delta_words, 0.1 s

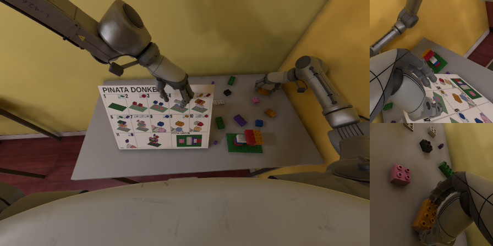R 474 591 563, 9 97 21, -92 0 39, 57, tips 13 14 134, 25 88 135, 6 88 135, -11 44 68. L -36 357 291, 0 100 0, -97 0 24, 42, tips 14 -22 134, 26 -80 135, 7 -80 135, -11 -43 71. Base. Camera 613, 0 87 50, 100 0 0

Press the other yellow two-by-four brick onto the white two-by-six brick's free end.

R left 1 up 20 close 15t503541489i499478496m500479495r500500498 L right 0 open 1t500500500i500500500m500500500r500500500 B500500500
